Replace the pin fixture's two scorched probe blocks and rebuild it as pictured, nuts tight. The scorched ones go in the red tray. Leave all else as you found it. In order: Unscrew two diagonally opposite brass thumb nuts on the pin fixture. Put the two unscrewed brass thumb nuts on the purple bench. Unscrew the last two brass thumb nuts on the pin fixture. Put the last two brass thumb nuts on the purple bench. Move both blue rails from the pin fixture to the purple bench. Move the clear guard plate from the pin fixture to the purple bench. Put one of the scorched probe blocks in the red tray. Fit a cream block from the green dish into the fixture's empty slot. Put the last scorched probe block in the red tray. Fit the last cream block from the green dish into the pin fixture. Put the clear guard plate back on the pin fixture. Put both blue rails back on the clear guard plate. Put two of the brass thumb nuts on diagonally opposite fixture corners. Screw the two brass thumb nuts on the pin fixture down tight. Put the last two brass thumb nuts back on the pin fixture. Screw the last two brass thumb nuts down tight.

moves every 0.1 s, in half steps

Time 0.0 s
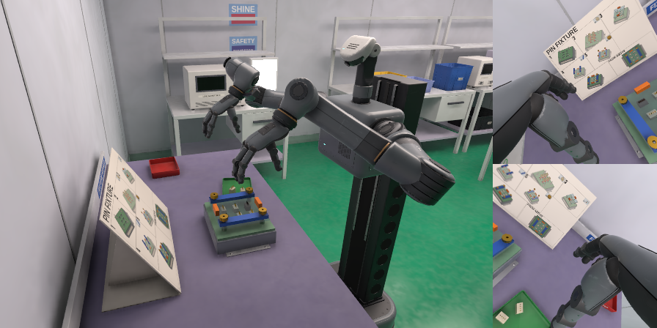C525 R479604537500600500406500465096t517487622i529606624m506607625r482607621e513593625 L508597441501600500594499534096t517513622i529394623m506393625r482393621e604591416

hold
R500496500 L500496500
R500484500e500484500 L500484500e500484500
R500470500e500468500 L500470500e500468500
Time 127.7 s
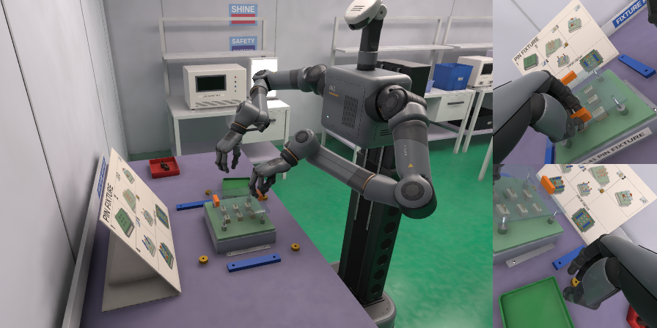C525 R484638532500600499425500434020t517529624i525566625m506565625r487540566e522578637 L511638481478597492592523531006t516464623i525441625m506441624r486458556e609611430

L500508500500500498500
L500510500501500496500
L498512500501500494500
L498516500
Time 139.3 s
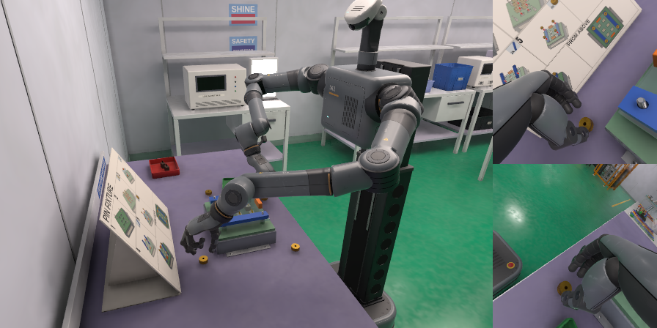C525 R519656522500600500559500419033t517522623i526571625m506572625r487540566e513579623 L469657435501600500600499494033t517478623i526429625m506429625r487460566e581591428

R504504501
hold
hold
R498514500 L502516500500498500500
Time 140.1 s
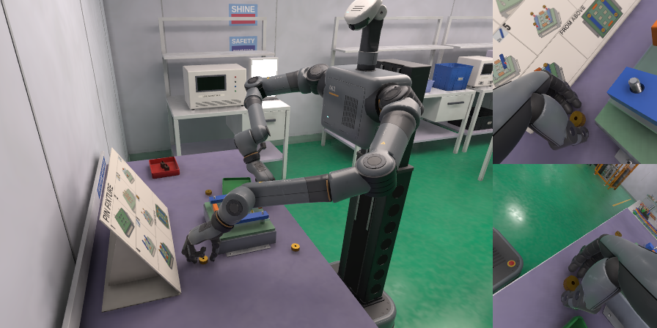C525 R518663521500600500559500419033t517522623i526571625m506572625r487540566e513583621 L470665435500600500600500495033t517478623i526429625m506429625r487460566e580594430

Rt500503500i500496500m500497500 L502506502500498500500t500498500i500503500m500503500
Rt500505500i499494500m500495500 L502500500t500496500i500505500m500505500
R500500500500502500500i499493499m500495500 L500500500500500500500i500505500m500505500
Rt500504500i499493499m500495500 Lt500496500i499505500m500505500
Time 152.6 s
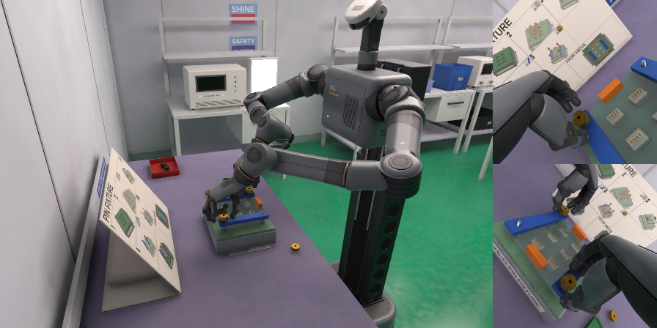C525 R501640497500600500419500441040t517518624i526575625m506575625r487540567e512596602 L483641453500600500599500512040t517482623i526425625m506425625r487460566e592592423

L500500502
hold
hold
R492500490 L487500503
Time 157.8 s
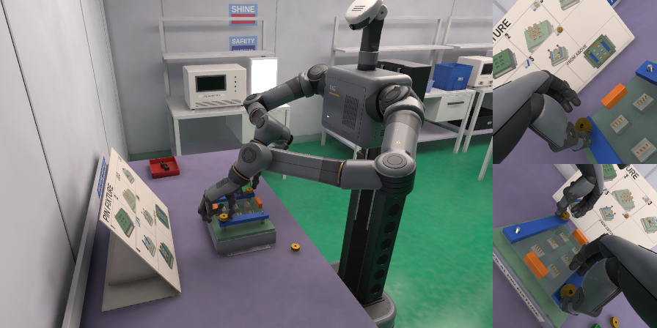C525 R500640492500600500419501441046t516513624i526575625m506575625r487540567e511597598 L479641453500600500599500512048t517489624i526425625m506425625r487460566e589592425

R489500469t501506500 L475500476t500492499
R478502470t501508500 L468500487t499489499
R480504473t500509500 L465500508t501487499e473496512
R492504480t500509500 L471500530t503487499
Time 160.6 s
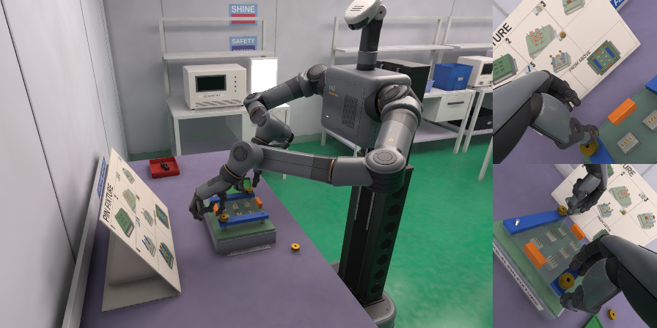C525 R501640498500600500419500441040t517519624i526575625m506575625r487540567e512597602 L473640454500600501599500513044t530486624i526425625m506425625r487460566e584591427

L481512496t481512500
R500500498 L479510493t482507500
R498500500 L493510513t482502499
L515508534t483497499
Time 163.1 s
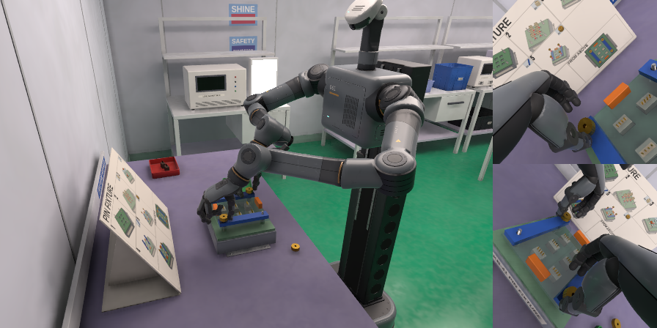C525 R500640491501600500419501441047t516512624i526575625m506575625r487540567e511597596 L479642451501600500599499512048t517489624i526425625m506425625r487460566e588591424

R475500476t502509499 L469500483t500489499
R466502494t500509499 L471500485t501490499
R464502512t499506499e495488511 L483500484t502492499
R467500509 L518498492t501500500
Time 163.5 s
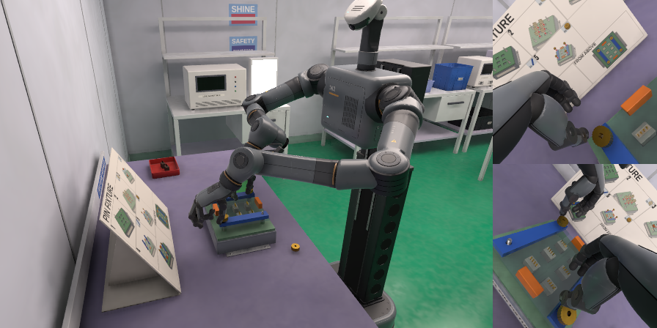C525 R494640488501600500419501441036t519522623i526575625m506575625r487540567e510596594 L474642447500600500599500512037t517478623i526425625m506425625r487460566e585590426

R474498498t498500500 L548498505t500503501
R484498517t499497501 L550500524
R496498544t500496501 L534502539
R516500555 L513500532t500501500
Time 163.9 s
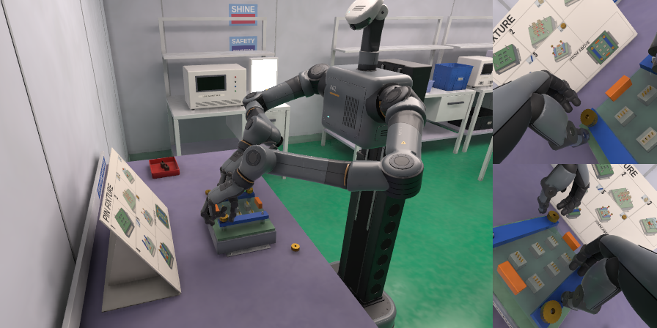C525 R491640493500600500419500441039t517520624i526575625m506575625r487540567e511595599 L483642451500600500599500512040t517481624i526425625m506425625r487460566e592591423

R537500543 L502500517500498500500t500496500i500504500m500504500
R550500514 L504502511500484500500t500495499i500503499m500503499
R552502487502498500500t500504500i500497500m500497500e499504487 L506504510500468500500t501488498i500506499m500505498r500500498
R539502482502484500500t500504499i500499500m500498499 L503502505500450500500t500497499i500502499m500502499r500500501e478516515
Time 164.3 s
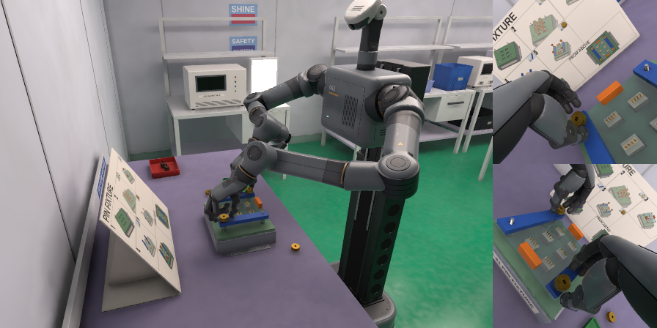C525 R500640497500600500420500441039t517519624i526574625m506575625r487540567e512596603 L484642455500600500597500524031t517476623i526429624m506429624r487460566e591594424

R523502489500466498500t500511498i500495500m500495499r500500498 L500500502500436500500t500492498i500504499m500504499r500500499
R508502500500440498500t500502500i500499500m500499500r500500501 L496498501500430500500t499505501i500499501m500499501r500500501
R501502504500414498500t500508498i500496499m500496499r500500499 L497498503500428500500
R499500504499404496500t500496501i500499500m500500501r500500501 L498498502500428502500t500506501
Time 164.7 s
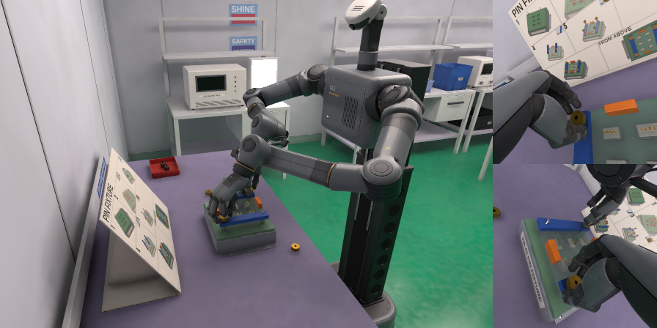C525 R504641496500600501453501412028t517526623i526571624m506571624r487540566e511591608 L484642455500600501572499569030t516476623i526429625m506430624r487460566e583599431

R498498502499404496500i500500501 L498498498500434502500t500502500e454514539
R496498499498408498500i500501501m500501501 L498500498498460500500
R496498499498412498500 L500500498
R498496502498412498500 L500500500500498500500
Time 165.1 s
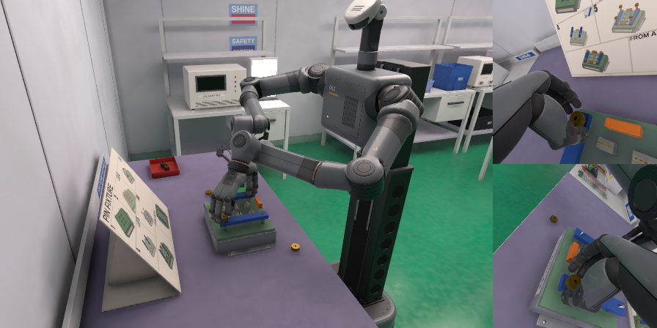C525 R503641496499600501521501402032t517523624i526571625m506571625r487540567e507579606 L483642455500600500547500588032t516478623i526429625m506429624r487460566e577601436

R500494500498408498500
R500494498498404498500
R500496498501404496500t500502500i500498500m500499500 L500500498i500502500
R500496498501428496500t500506500i499493500m500494500 Lt500495500i499506500m500505500
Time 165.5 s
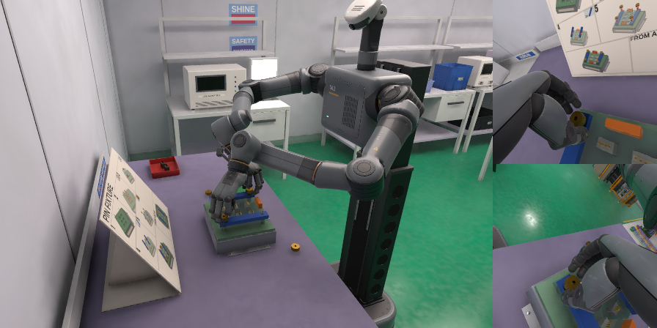C525 R503641496499600500580500439031t517523624i526570625m506571625r487540567e505581592 L483642455500600500547500588032t516478623i526429625m506429624r487460566e577601436

R500498498500468498500 L500500498500502500500
Rt500505500i499493500m500494500 Li499506499m500505500
Rt500499500i499493500m500494500 L502498502t500501500i499506500m500505500
R502500500500502500500i499493500m500494500 Li499505500m500505500
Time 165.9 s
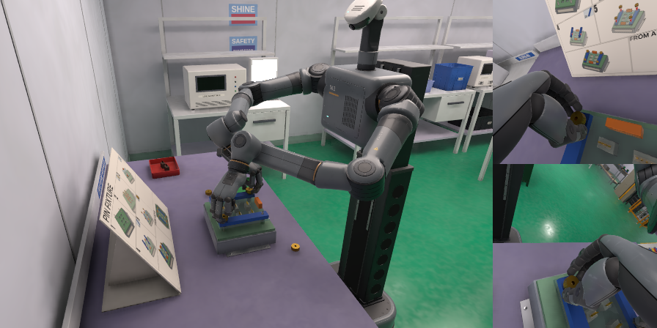C525 R503640496500600500587500451021t517526624i525563626m506564625r487540567e506581588 L483642455500600500548500588022t516474623i525436625m506435625r487460566e577601436

Rt500502499i500497499m500499499 Li500499500m500502500
Rt501513497i500495498m500497498r500500499 Lt501492499i500503499m500502499r500500499
Rt502522494i499492496m500495497r500500497 Lt502484496i499507497m500505497r500500497
R500500500500524500500t502526492i499488495m500491496 L502500502500528498500t502480495i499509497m500507496
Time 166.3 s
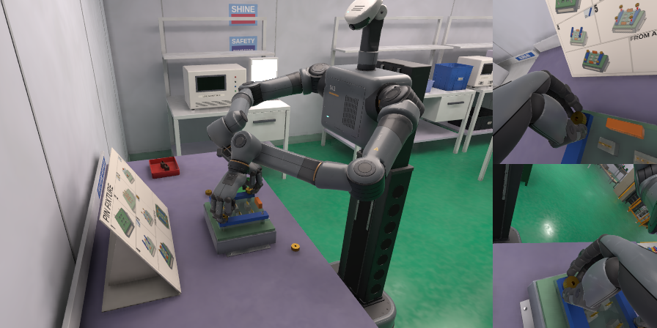C525 R503641496500600500587500451018t517527623i525561625m506562624r487540566e506581588 L483642455500600500548500588019t517473623i525437625m506437624r487460565e577601436

R502500498500564500500r500500497e499486559 L502500502500572498500t501486496i499508497m500506497r500500497
R502500498502588502500t503523493i499487496r500500497 L502500500500598500500t501486497i499508498m500507498r500500497
R500502498502594502500i499488496r500500497 L504502501500604500500t501485496
R500502500500594502500r500500497 L502502500500602498500t500483495i499510497m500508497r500500497e549456458
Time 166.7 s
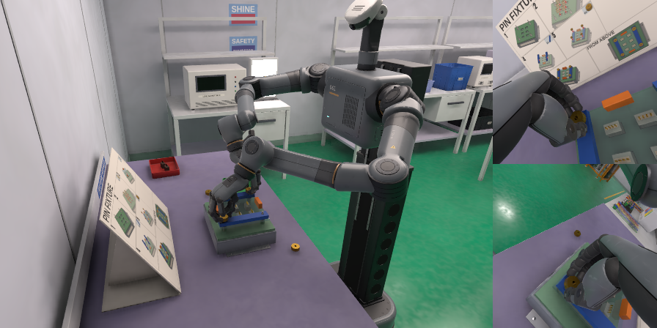C525 R503640496500600502545502411017t515528623i525560625m506562624r487540562e506578602 L484642455500600500591500541017t518471623i525437625m506437624r487460562e588595426

R502502498498588502500e517536549 L502502500500598498500t500482494i499513496m500509496r500500497
R502502498498584502500t506523493r500501497e528580539 L502502500502596498500t499481494m500510496
R500502498498582502500 L504504501502592498500t499482494r500499498e497448485
R500502498500578502500t509523493m500490496r500501498 L504504499500586498500r500499498
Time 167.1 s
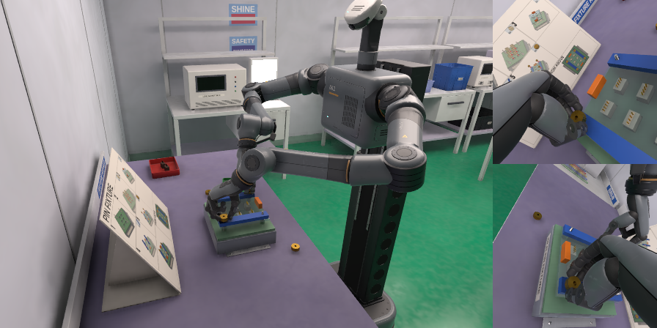C525 R503640496500600500483500401017t512528623i525560624m506563624r487541558e510588609 L484642455500600499596499471016t519470623i525437625m506438624r487459559e592584421

R500502498500578502500 L504504499500584498500
R500502498500578500500t510523493m500489496r500501499 L504504501500584498500
R498502500502582500500 L506504501500588498500t497482494i499515495m500508497r500499499
R496500501503590503500i499493498m500487495r500501499 L506502501501600496500
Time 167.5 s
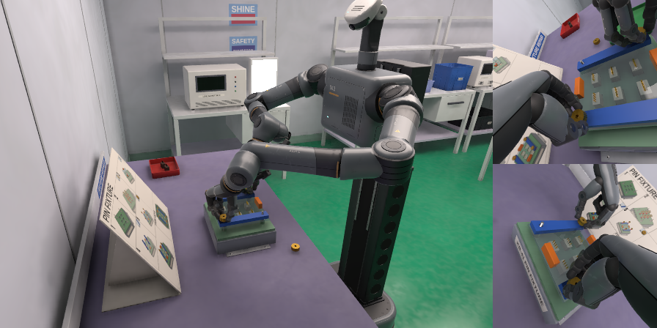C525 R504640495501600499431500428011t520532623i524555623m506565625r487542557e513599604 L483642454499600499560500420016t520470623i525434625m506439624r487458557e583583424

R495500505502576502500t501519493i499494498m500484493 L507502504501586496500t496483494i499517494m500507497
R496500509502542502500t497514495m500483493 L511502507501546496500
Rt496512495i500495498m500487495 L513500505498514498500t501485495i498519493m500503498
hold
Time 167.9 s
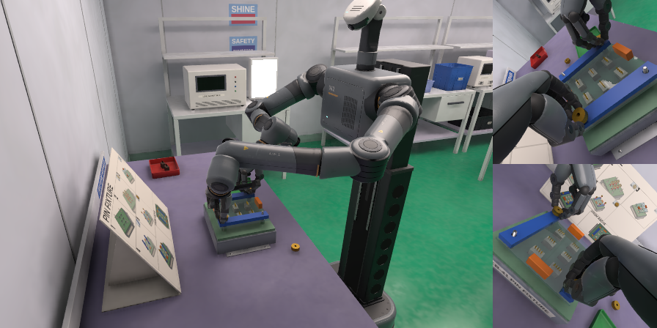C525 R503640494500600499410500455002t523539621i524552622m506563625r486543557e515604596 L482642454498600501525501403013t515468622i525434625m506443623r486458556e574584430

hold
Rt497511496i500496499m500488495 L515498506t501492498i499511498m500501500
R499500514t496501500i500504501m500495498r500499504 L515496506t500499500i500501500m500500501
Rt495488502i501515502m500504499r500497507 Lt500501500i500499500m500499500
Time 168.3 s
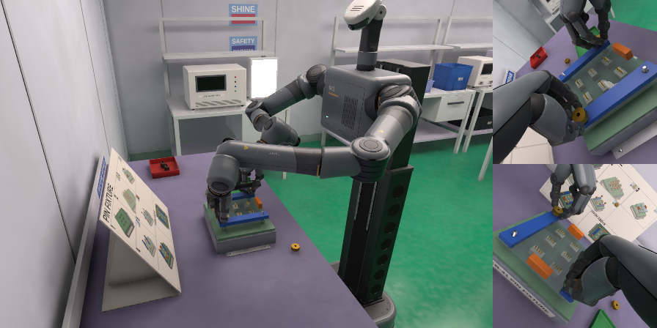C525 R503640494500600499410500455003t522539621i524553623m506564625r487542557e515603596 L482642454498600501525501403015t515469622i525433626m506443623r486458556e574583430

R499500514t494483502i502518502m500508499r500499506 L513498505499502496500t500502500i500499500m500498500
R499500512t493482502i501515501m500508499r500500506 Li500499499m500497499
Rt493484501r500500504 Lt500503500i500499500m500497500
Rt497493500m500502500 Lt500507500i500495499m500488500r500501503
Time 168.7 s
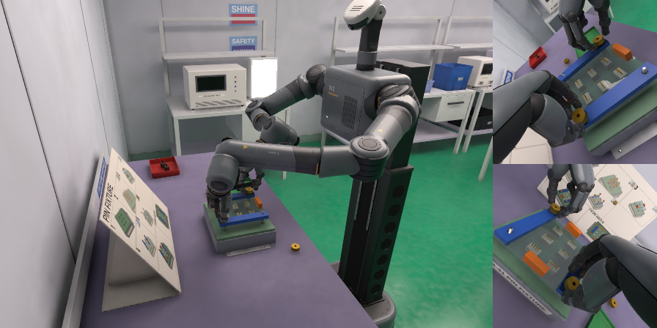C525 R503640496500600500410500456034t516521624i526571624m506572624r487541565e515603597 L483642455500600500525500403020t515472622i526431625m506440623r486458556e573583431

R504496501t500499500 L510494502t502508501i500497500m500487501r500501505
R502482500t501503500m500499500 L510482500t502507501m500487501r500500506
R498466502 L515470497500496500500t502502501m500495501r500501506
R487464511500494500500 L538468496500492500500m500501501r500501505
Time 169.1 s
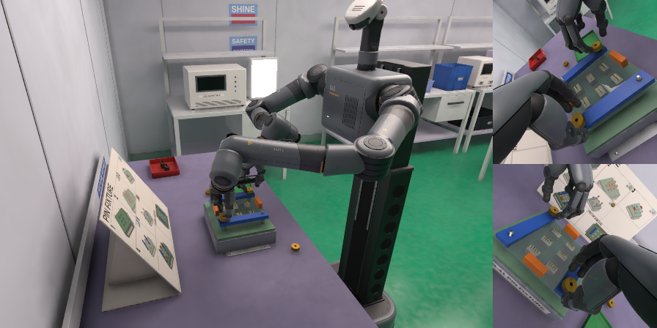C525 R503636496500600500410500456034t516521623i526572624m506572624r487540566e514602596 L486638454500600500525500403036t516480623i526428625m506425624r487459563e576582428

R474476525500486500500t501501500 L565472492500488500500r500501504
R458502540500476500500e497476565 L584484491500486500500t500499500e591478453
R445528553500470498500e506476581 L592498490500484498500e600474457
R437542561500468498500e515478586 L594514491502482498500e602476468
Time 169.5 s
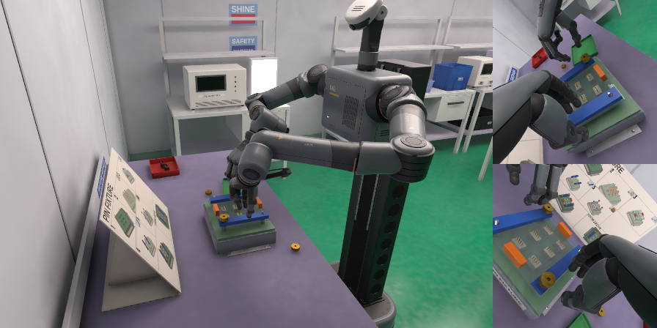C525 R494636504500600500419500442034t517521623i526572624m506571624r487540566e514598609 L503635452500600499536499407034t517478624i526428625m506428625r487460567e595578418

R435544561498468500500 L588526491502482498500e598476477
R437544559498468500500 L584540491500482498500e589476486
R437542559500468500500 L580552490500482500500e577476493
R435542559500468500500 L576558491502484500500e570478498
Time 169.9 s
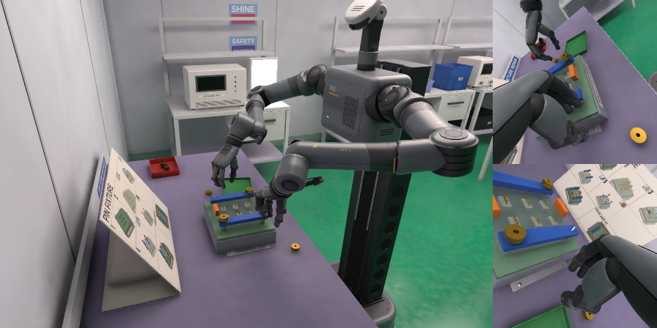C525 R480646517500600501436500423034t517521623i526572624m506571624r487540566e517592624 L522643450500600499549500413033t517478624i526428625m506428625r487460567e615572415

R438542558498468498500 L572558492502484498500e557476501
R443536553498472498500 L563554494500486498500
R453530545500476500500 L553546494500488500500
R465524535500482500500 L542536495500490500500
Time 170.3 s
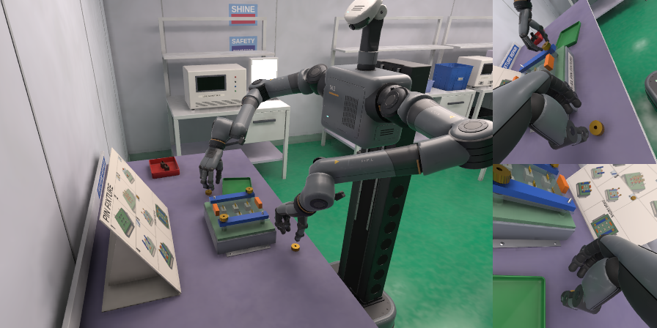C525 R468654529501600500454500411034t517521623i526572624m506571624r487540566e518586628 L536655449500600500558500419033t517478624i526428625m506428625r487460567e626567415

R477514521500488500500 L528522496500494500500
R487506511 L513512497
hold
hold
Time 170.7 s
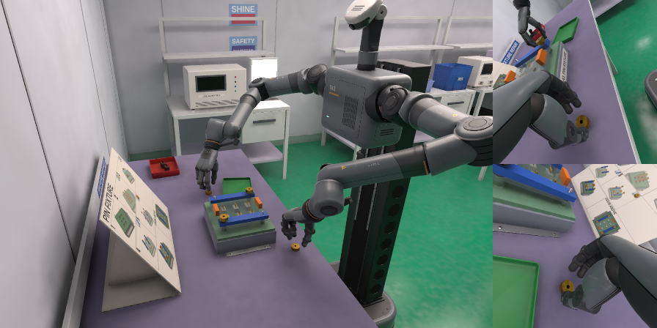C525 R464656532500600500459500409034t517521623i526572624m506571624r487540566e518585628 L539658448500600500560500420033t517478624i526428625m506428625r487460567e628566416

hold
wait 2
R500500500 L500500502
R500502502
L500500502
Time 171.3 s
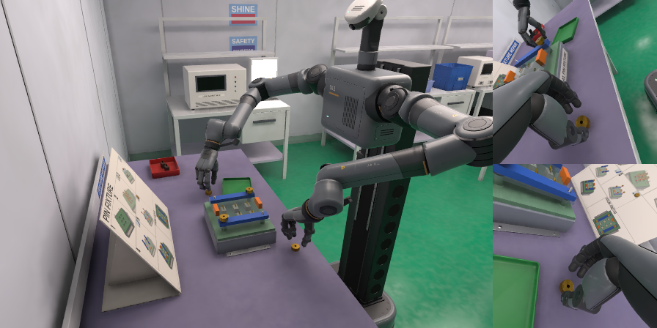C525 R464656532500600500459500409034t517521623i526572624m506571624r487540566e518585628 L539658448500600500560500420033t517478624i526428625m506428625r487460567e628567416

hold
R500498500
hold
R498506500500498502500 L498506500
R494522499 L496520499
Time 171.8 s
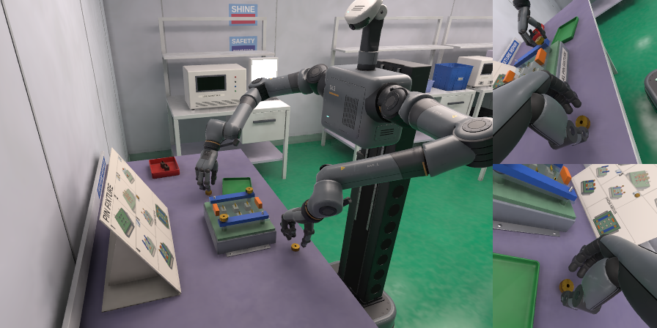C525 R464658532500600500460500408034t517521623i526572624m506571624r487540566e518586628 L539659448500600500560500420033t517478624i526428625m506428625r487460567e628567416

R495530497 L496528499
R497528497 L497528497
R498522500 L498520500
R500510500500498500500 L500508500500498500500
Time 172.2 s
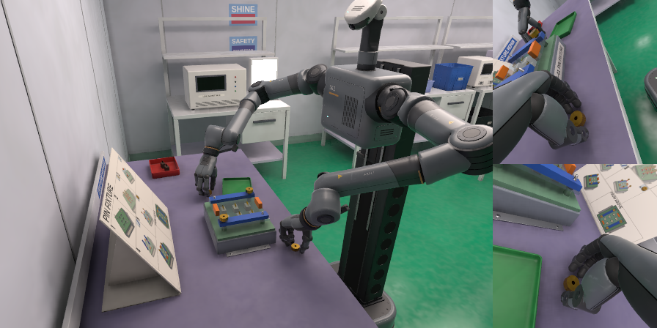C525 R463663531500600500460500408034t517521623i526572624m506571624r487540566e518589626 L538664448500600500560500420033t517478624i526428625m506428625r487460567e626571415

R502502500t500504500i500496500m500496500 Lt500495500i499507500m500505500
hold
R500500500500502500500t500504500i500496500m500496500 L500500500500502500500i499507499m500505500
Rt500504500i500496500m500496500 Lt500496500i499508499m500505500
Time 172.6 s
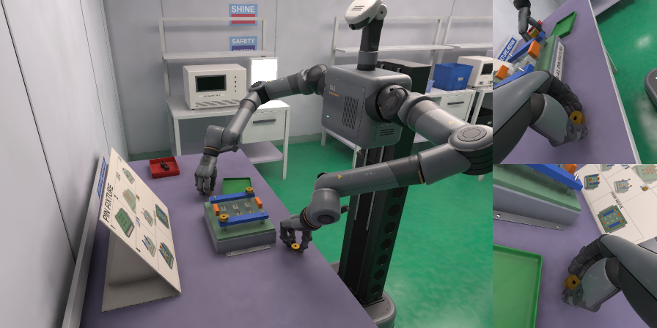C525 R463663532500600500460500408025t517525623i525568624m506567624r487540566e518589626 L538664448500600500560500420022t517473624i525435625m506434625r487460567e626572415

Rt500504500i500496500m500496500 L500500500t500496500m500505500
Ri500496500m500496500 Lt500501500i500501500m500506500
Rt500499500i500496500m500496500 Lt500497499i500501499m500502499
Ri500495500m500501500 Lt501490498i500504499m500503498r500500498
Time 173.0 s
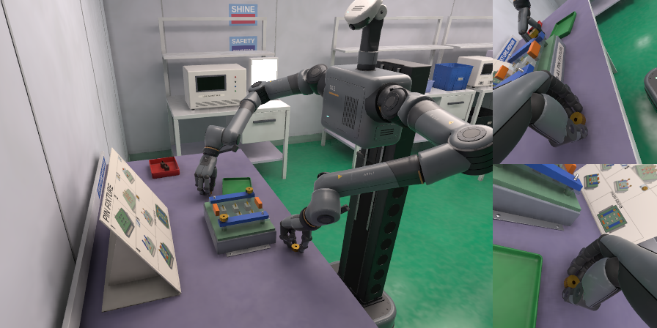C525 R463663531500600500460500408021t517526624i525563625m506564625r487540566e518589626 L538664448500600500560500420020t517474624i525438624m506437625r487460567e626572415

Rt500503500i500499500m500499500 Lt501486497i500505499m500503498r500500497
Rt501511498i500498499m500497499r500500499 L500494500t501489498
Rt501514496i500497498m500495498r500500497 L500482502t501489497i500506498m500505498r500500497
R500494500t501510498i500497499 L495472503500490500500t501490497r500500497
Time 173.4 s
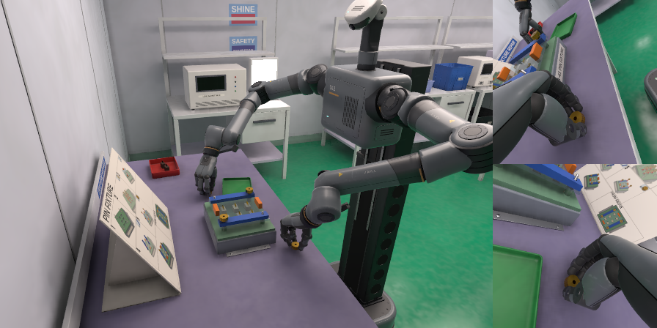C525 R463663531500600500460500408018t517529623i525564624m506564625r487540564e518589626 L538662448500600500561500421018t517472624i525438625m506436625r487459563e626571415

R500484498t500510498i500495499m500495498r500500497 L488466506500476500500
R503472488500494500500t500509498r500500497 L483460511500466500500r500500497
R508464473500484500500 L480452516500458502500
R512458456500476500500r500500497 L478446517500452502500t501489497r500499497
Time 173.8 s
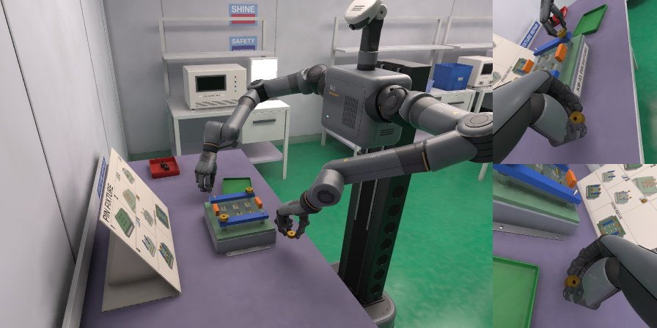C525 R464657527500600500467500405018t517529624i525563625m506564624r487540561e516587625 L534652451500600500581500441018t517472623i525438624m506436625r487459560e629564416

R515450444500472500500 L476446517500450500500t502487497m500506498
R514444438500468500500t501510497r500501497 L475448519502450500500t502486496i499507498m500507497r500499498
R515444434500466500500t502511497i500495498m500494498 L473452520502448502500t502485496r500499498
R515444434500466500500t502512497i500494498r500501498e474480445 L471460520500448502500
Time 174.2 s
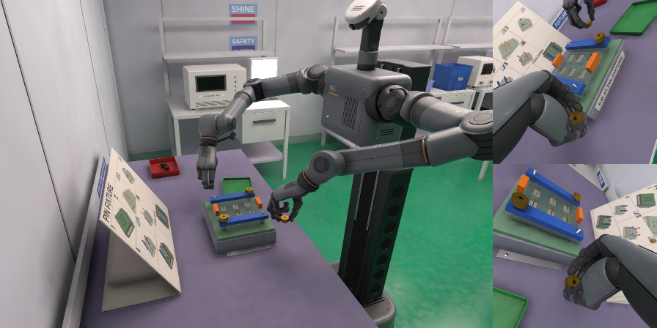C525 R468645513499600500491500400018t517529623i525563624m506564624r487541558e511584616 L529641455500600500597499475018t517471623i525438625m506436624r487458557e631563416

R515446436500466498500r500501498e477480441 L466468521500450502500r500499499
R515452434500466498500t501510497i500495498e480486436 L462476524500448502500
R515464434500466500500t501512497r500501499 L459482527500450500500e447574498
R515476436500468500500t501513496i500494498m500493497 L459490527500452500500e436574504
